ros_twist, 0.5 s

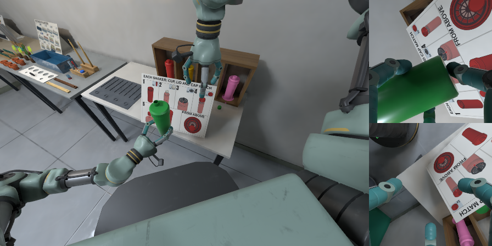R 442 -173 1176, 0 -1 -100, 96 -29 0, 84, tips 0 -50 146, 43 24 146, -44 25 146. L 424 -17 994, 62 -79 -1, -3 -1 -100, 56, tips 0 32 145, 32 -18 146, -33 -21 146. Base. Head -15 52. Camera 98 -19 1438, 59 -16 -79, -26 -97 0

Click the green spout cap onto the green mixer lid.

right_twist: {linear: {x: -0.001, y: -0.001, z: 0.000}, angular: {x: 0.00, y: 0.00, z: 0.00}}
right_gripper: {position: 0.084}
right_thumb: {thumb_x: 0.000, thumb_y: 0.000, thumb_z: 0.000}
right_index: {index_x: 0.000, index_y: 0.000, index_z: 0.000}
right_middle: {middle_x: 0.000, middle_y: 0.000, middle_z: 0.000}
left_twist: {linear: {x: -0.001, y: -0.001, z: 0.001}, angular: {x: 0.00, y: 0.00, z: 0.00}}
left_gripper: {position: 0.041}
left_thumb: {thumb_x: 0.000, thumb_y: 0.000, thumb_z: 0.000}
left_index: {index_x: 0.000, index_y: 0.000, index_z: 0.000}
left_middle: {middle_x: -0.001, middle_y: 0.003, middle_z: 0.000}
cmd_vel: {linear: {x: 0.052, y: -0.257}, angular: {z: -0.047}}
head: {pan: 0.00, tilt: 0.00}
